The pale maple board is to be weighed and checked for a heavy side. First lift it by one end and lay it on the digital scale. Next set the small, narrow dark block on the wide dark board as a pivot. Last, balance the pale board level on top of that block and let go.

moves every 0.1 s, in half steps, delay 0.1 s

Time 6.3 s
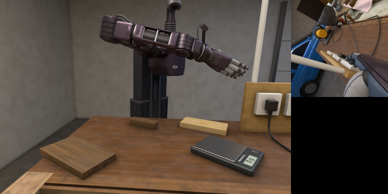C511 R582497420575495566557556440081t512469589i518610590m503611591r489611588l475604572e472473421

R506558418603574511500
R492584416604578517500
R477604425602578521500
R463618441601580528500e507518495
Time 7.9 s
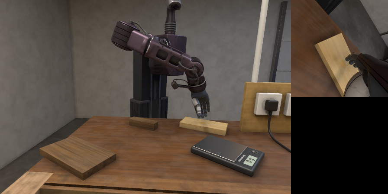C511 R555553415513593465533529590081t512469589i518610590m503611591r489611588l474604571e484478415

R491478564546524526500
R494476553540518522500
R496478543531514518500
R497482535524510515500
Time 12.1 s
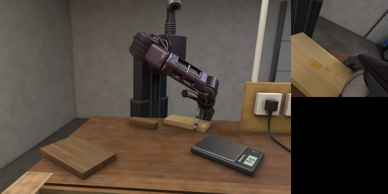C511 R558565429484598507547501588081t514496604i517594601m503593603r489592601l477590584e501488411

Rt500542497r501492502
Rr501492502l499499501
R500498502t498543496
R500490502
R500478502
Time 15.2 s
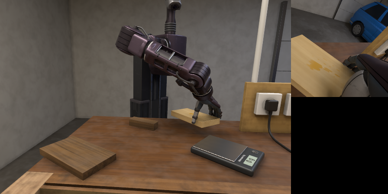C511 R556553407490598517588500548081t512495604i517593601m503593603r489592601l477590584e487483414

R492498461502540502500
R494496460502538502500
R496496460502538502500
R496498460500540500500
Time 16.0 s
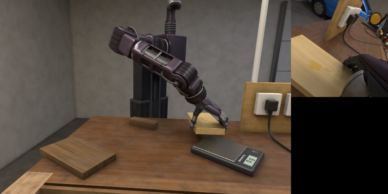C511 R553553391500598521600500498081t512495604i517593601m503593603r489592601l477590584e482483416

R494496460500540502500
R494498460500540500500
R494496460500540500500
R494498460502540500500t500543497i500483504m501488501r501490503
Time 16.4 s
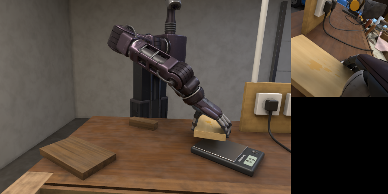C511 R552553382506598521594501467081t512495604i517593601m503593603r489592601l477590584e481481416

R496498460502540500500
R494500458502540500500e500504498
R493500454500538500500e504508497
R494512456500526500500
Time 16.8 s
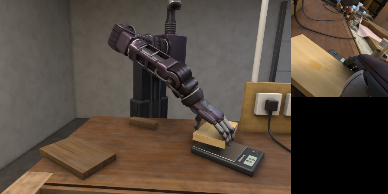C511 R551553374511597520583502445081t513495604i517593601m503592603r489592601l477589584e481481416

R496524462500514500500
R499528478500506500500
R499522492
R500512502
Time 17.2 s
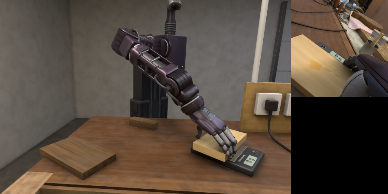C511 R550558367513597519577502437081t513495604i517593601m503592603r489592601l477589584e485484415

hold
hold
hold
Rt498532500i500488503m501491501r500493502l500497502
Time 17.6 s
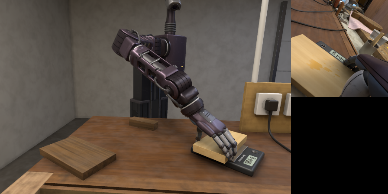C511 R551559367513597518578501437081t513495604i517593601m503592603r489592601l477589584e485485415

R501500504t499511502i500496502m500497501r500498501l500499501
R501498504t500499500i500501499m500501499r500501499l500501499
R501494504t500497500i500503498m500503498r500503498l500502498
R501482504t500496499i500505496m500505496r500505497l500502498
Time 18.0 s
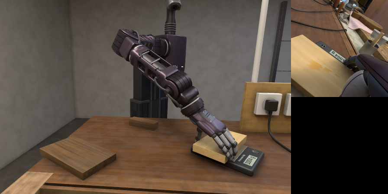C511 R550559367513597519578502437081t513492604i517595600m503594602r489593601l477591583e485485415

R499464506t498487494i500511493m500509494r500508495l499508494
R490446516498494498500t499488494i500508495m500506497r500505497l500504497
R480440529496484499500t500492496i500502500m500501501
R470454541493474497500i500496504
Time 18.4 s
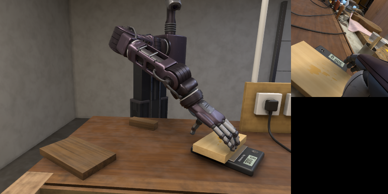C511 R549551368513597518579501439081t512481599i517604594m503601597r489600597l477596579e482482416

R464476546492466497500i500494505
R464492546490462497500
R466498545490462497500
R467500547492460497500
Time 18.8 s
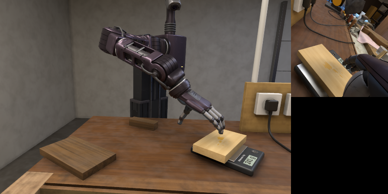C511 R542547377511598514591496459081t513480599i517599599m503599600r489600597l477596579e471482420

R465498548492460497500
R464498546492462497500
R464500544490462497500
R466500545490462497500
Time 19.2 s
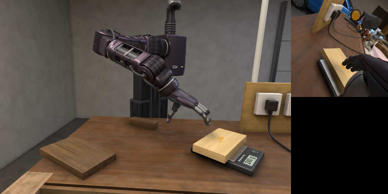C511 R534547387509599510599492489081t513480599i517598599m503599600r489600597l477596579e462484426

R466498545490462497500
R466498545492462497500
R466500545492462497500
R466500543492462497500
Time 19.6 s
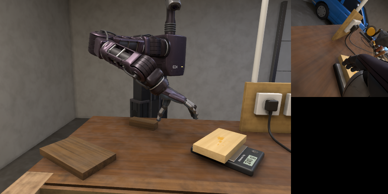C511 R527547395509599505598490516081t513480599i517598599m503599600r489600597l477596579e456484431

R464500544490462497500
R466500543490462497500
R464500546490460497500
R466500545492462497500
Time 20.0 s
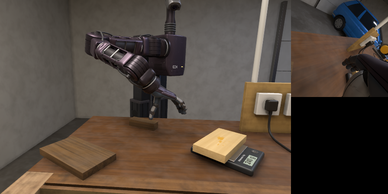C511 R519547404511599500590490542081t513480599i517598599m503599600r489600597l477596579e452484436

R464500546492462497500
R466500545492462497500
R466498543490462497500
R466498543490462497500e480506529
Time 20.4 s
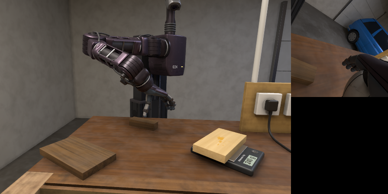C511 R512547412514599497576492565081t513480599i517598599m503599600r489600597l477596579e447484441

R466500543490462497500e480506529
R466500543492462497500e482504527
R464502544492462499500e482496527
R463506548490462499500e482492529
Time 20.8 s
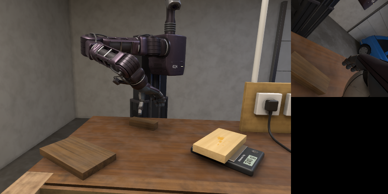C511 R506547420517598494558495581081t513480599i517598599m503599600r489600597l477596579e444485446

R463512548490464497500e482482527
R469522539494474499500e486478518
R478530528498486500500e497482507
R492522513e502490500
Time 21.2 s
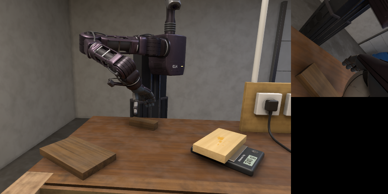C511 R499550428519598492540500592081t513480599i517598599m503599600r489600597l477596579e441482451

R499510504500498500500e504494499
hold
hold
hold
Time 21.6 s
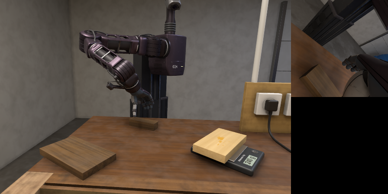C511 R498552429520598492538500592081t513480599i517598599m503599600r489600597l477596579e441480451

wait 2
R504500499
hold
R504500499
hold
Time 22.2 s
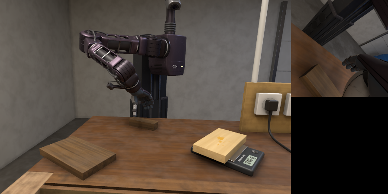C511 R498552429520598492538500592081t513480599i517598599m503599600r489600597l477596579e441481451

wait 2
R502512500t500508504i500487506m501488505r500488506l500489508
R502528500t500511505
R504546499i500488505m500488504r500488504l500490507
R504552499t500513503i500491502m500491502r500490501l500492504
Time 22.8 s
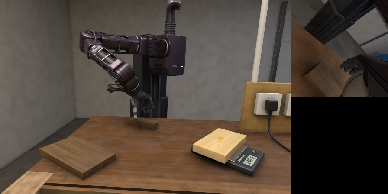C511 R498556429520598492538500592081t513488602i517588604m504589604r489590602l477587586e442481449

R502544502t500510502i500486501m500486501r500488500l500494503
R502530502m500487500r500487500l500493503
R502514502t500502500i501496500m500490500r500495500
Rt500509500i501497500r500495500l500494502
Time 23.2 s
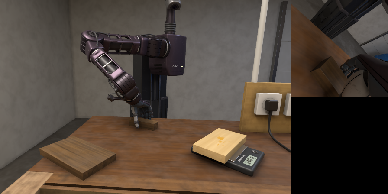C511 R498564429520598492538500592063t513499605i517574606m503575605r489576602l477579590e444482445

Rt500510501i500496500
Rt500502500i500497500
Rt500501500
Rt500499499i500497500m500496500r500496500l500496500
Ri500496500m500495500r500495500l500495500
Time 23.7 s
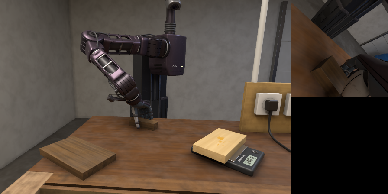C511 R498564429520598492538500592054t513505605i518571606m503572605r489573602l477574592e445482445

Rt500502500m500495500r500495500l500495500
Rt500504500i500495500m500495500r500495500l500495500
Rt500504500i500495500m500495500r500495500l500495500
Rt500504500i500495500m500495500r500495500l500495500
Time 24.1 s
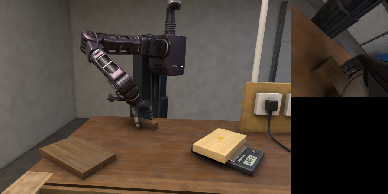C511 R498564429520598492538500592046t513508605i518566606m503566605r489566602l477567592e445482445

Rt500504500i500499500m500495500r500495500l500495500
Rt500504500m500495500r500495500l500495500
Rt500505500m500495500r500495500l500495500
Rt500507499i500494499m500498499r500495500l500496500
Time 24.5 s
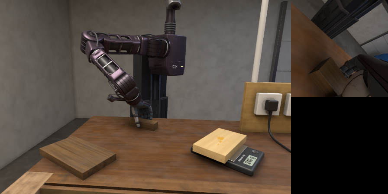C511 R498564429520598492538500592039t513511605i518564606m503561606r489560602l477561592e445482445

Rt501525495i500485497m500494498
Rt503540486i499478494m500490496r501495499
Rt504544481i499477492m500487495r501493498
R502490502t504544480i499474491m501485495l500498500
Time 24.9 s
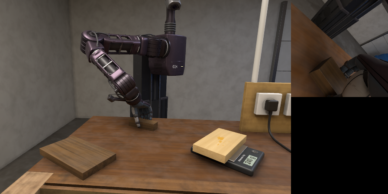C511 R498564429520598492538500592034t514514605i517561605m503560605r489559602l477558592e445482445

R502478502m501484495l500496500
R502462500i500473491
R500450500t501543480
R500452502
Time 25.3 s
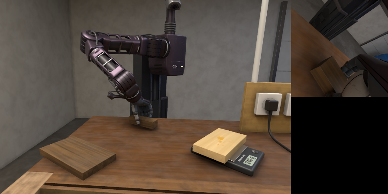C511 R498559429520598492538500592033t516515605i517562605m503559606r490557602l477555592e443481448

R502462502
R504478501
R502492500
Rt499543480l501498500
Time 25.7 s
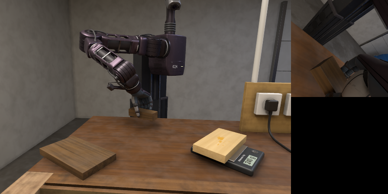C511 R498553429519598492538500592033t516515605i517562605m503559606r490557602l477555592e441480450

hold
hold
R492498487500504500500
R481498470500508500500
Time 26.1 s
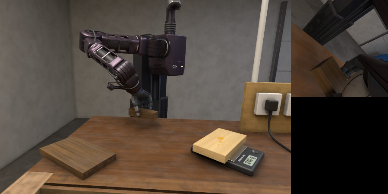C511 R498553429520598492538500592034t515514605i517561605m503559606r490557602l477555592e441480450

R471498456500520500500t499544480m501485494
R466500448500530502500
R466500446498536502500
R466500448498538502500e493508507
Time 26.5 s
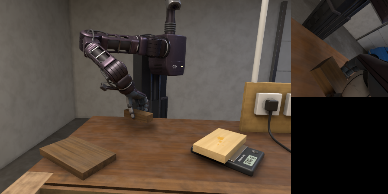C511 R493553421518598490549499587034t515514605i517561605m503559606r490558602l477555592e441480450

R466498450498540500500
R466498448498540500500
R466498448498538502500t498544480l501497499
R468498448500538502500
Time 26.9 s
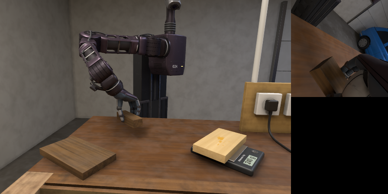C511 R484553409514598485573500568034t514514605i517561605m503559606r490558602l477555592e440481452

R468498450500538500500
R468500450498540500500
R468500450498540502500i500475491l501498500
R468498448500540502500
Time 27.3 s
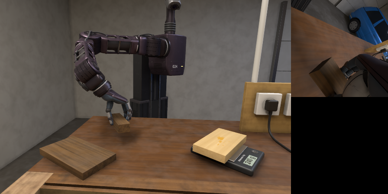C511 R478553399510598482587500549034t512513605i517560605m503559605r489558602l477556592e441482451

R468498448500538502500
R466498448498538502500
R466498448498538502500
R468498448498540502500
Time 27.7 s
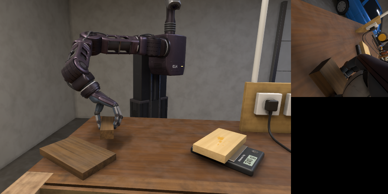C511 R471553389504598481597501524034t511513604i517560605m504559606r489558602l477557592e442482449

R468498448498540500500
R468500448498540500500t503545480i500476491
R466500446500538502500
R464504445500534502500
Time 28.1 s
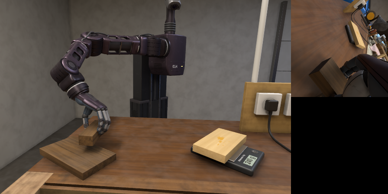C511 R463553376497598480600501493034t511513604i519560605m504559606r490559602l477557592e445483444

R468516450500524502500i497477492l500497499
R476524463498512500500
R489526479498504502500
R497520494
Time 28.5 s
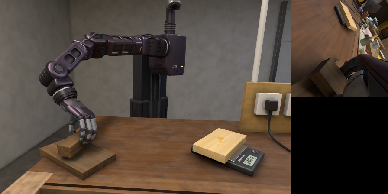C511 R457556368494598481598502479034t511513604i517560605m504559606r490559602l477556592e451485437

R503510504
hold
hold
Rt504545480l501498500
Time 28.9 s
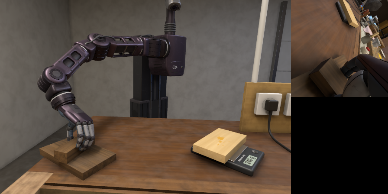C511 R456559367493598480598502478034t511513604i517560605m504559605r489558602l477556591e453487435

hold
Rt501525494i501487497m500492498r500497499l501499500
R502498502t499500500i500499500m500499500r500499500l500499500
Rt500498500i500502500m500502500r500502500l500502500
R502496502t500497500i499504500m500504500r500505500l500504500
R502488502t500493499i499511500m500511500r500508500l500514500
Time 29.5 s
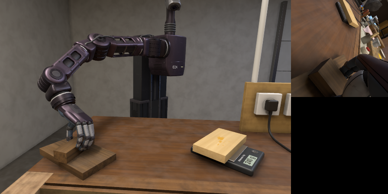C511 R456559367493598481598502478039t512510605i517561606m503560606r489559602l477557592e453487435

R502472502t501482498i500522499m500520499r500518501l499520499
R515452504500502498500t501476497i501527497m500530497r500527500l499524495e479500525
R533432505502504498500t501475494i501532490m500535490r500535491l498530484e467500539
R560438509504506497500t499478490i501523489m500526490r500528489l500522486
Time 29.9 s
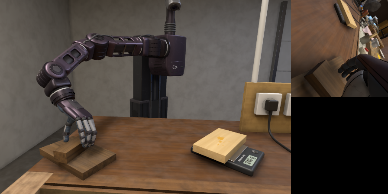C511 R457554366493598481598502478073t512495604i517581605m503579605r489577604l476577591e451486437

R589460511506512499500t500487491
R613484512506518497500t499493495r500508495l500507494
R623494512507520495500t501498498l500503497
R621498513509520495500
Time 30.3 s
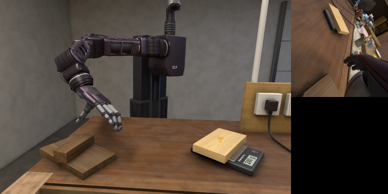C511 R472546368493599484596502470081t512474594i518604595m503605596r489604593l475599577e446485443

R623498512509520495500
R621498513507520495500
R621498515507520493500
R619498515509520493500
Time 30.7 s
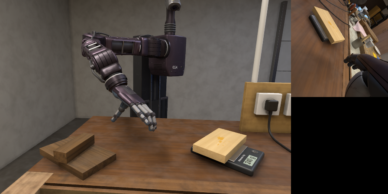C511 R496546371495599491591501458081t513474594i518604594m503605595r489606592l475601575e449484440

R619498513509520495500
R621498513509520495500
R619500513507520495500
R619500515507520495500e559502449
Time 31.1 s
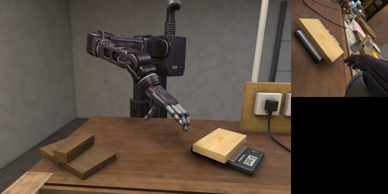C511 R520545373497600497584501446081t513474594i518604594m503605595r489606592l475601575e456484431

R619498515507520495500e567498450
R617498513507518495500e576498450
R617500513507518495500
R599506512505514495500
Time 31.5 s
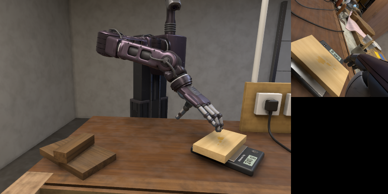C511 R544545376501600502576501435081t513474594i518604594m503605595r489606592l475601575e470484421

R572514510504508497500
R542514508
R517508504
hold
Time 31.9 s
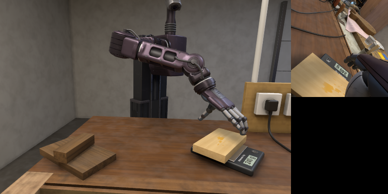C511 R560548377502600506572502431081t513474594i518604594m503605595r489606592l475601575e482486416

hold
R501498504
R501500504
R500512502
